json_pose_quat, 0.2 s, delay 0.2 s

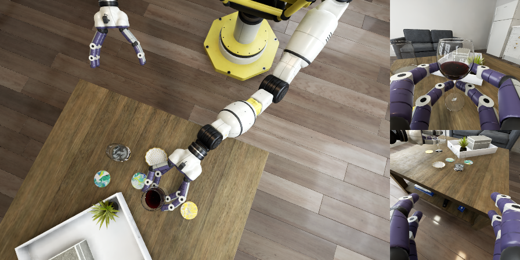R 711 -529 613, 75 32 -58, 44 -90 7, 202, tips 29 -117 235, 29 116 235, -29 116 235, -29 -116 235. L 1232 -101 627, 92 -37 -14, -37 -93 0, 82, tips 29 54 234, 29 -54 234, -29 -14 234, -29 14 234. Camera 1098 26 1592, -19 -8 -98, -35 94 -1
{"right": {"position": [0.711, -0.529, 0.613], "rotation": [0.075, -0.863, -0.215, -0.451], "gripper": 0.202, "thumb": [0.029, -0.117, 0.235], "index": [0.029, 0.116, 0.235], "middle": [-0.029, 0.116, 0.235], "ring": [-0.029, -0.116, 0.235]}, "left": {"position": [1.232, -0.101, 0.627], "rotation": [0.125, 0.743, -0.143, 0.642], "gripper": 0.082, "thumb": [0.029, 0.054, 0.234], "index": [0.029, -0.054, 0.234], "middle": [-0.029, -0.014, 0.234], "ring": [-0.029, 0.014, 0.234]}}

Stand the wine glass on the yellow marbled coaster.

{"right": {"rotation": [0.074, -0.863, -0.215, -0.451]}, "left": {"position": [1.245, -0.019, 0.627], "rotation": [0.058, 0.751, -0.070, 0.654], "gripper": 0.068, "thumb": [0.029, 0.045, 0.233], "index": [0.029, -0.041, 0.233], "middle": [-0.029, -0.001, 0.229], "ring": [-0.029, 0.002, 0.229]}}
